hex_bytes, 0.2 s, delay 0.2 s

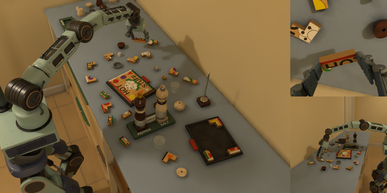R -32 1044 1512, 13 89 43, -96 1 27, 77. Base. Camera 1135, 0 72 70, 100 0 0

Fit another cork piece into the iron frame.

8008008008008008007AD8006D8800
